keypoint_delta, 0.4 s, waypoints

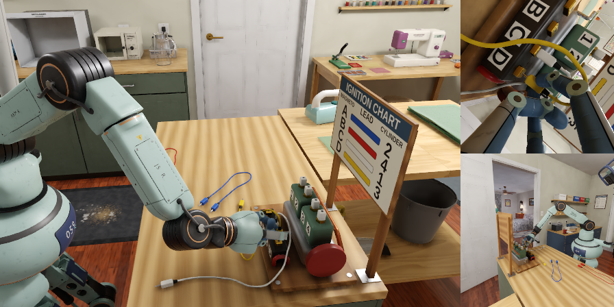R 107 555 594, 77 45 46, 39 -89 23, 18, tips 0 28 103, 11 0 144, -11 0 144. Base. Camera 1514, 0 50 87, 100 1 0

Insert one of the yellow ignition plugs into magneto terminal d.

R501517496495506504498498507t500500500i475497486m524496486 B500500500
